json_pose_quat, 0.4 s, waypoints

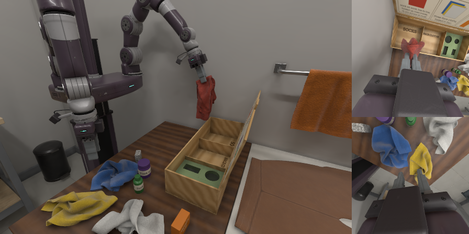R 333 -318 191, 0 0 -100, 71 -70 0, 36. L 514 211 361, 42 3 -91, 5 -100 -1, 8. Base. Camera 813 -585 532, -46 79 -41, 87 50 -1
{"right": {"position": [0.333, -0.318, 0.191], "rotation": [0.000, -0.922, -0.387, -0.001], "gripper": 0.036}, "left": {"position": [0.514, 0.211, 0.361], "rotation": [0.008, -0.976, -0.023, -0.215], "gripper": 0.008}, "base": [0.000, 0.000, 0.000]}

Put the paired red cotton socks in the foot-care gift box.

{"left": {"position": [0.578, 0.236, 0.346], "rotation": [0.013, -0.982, -0.028, -0.184], "gripper": 0.006}}
